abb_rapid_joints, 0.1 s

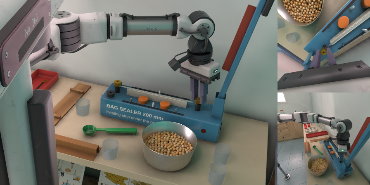R joints 12 89 88 69 -90 -85 145, 673 -485 114, -2 -13 -99, 72 69 -10, 21. Torso joints 611. Base. Camera -300 -310 710, 85 0 -52, 4 -100 7
MoveAbsJ [11.6,88.8,87.7,69.3,-90.3,-84.6,145.1], vmax, fine, tool0;
g_MoveTo 20.6;
Set_torso [610.9];
Set_base [0.0,0.0,0.0];

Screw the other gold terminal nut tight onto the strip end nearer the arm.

MoveAbsJ [11.6,88.5,87.2,69.3,-89.9,-84.9,154.8], vmax, fine, tool0;
g_MoveTo 35.5;
Set_base [0.0,0.1,0.0];
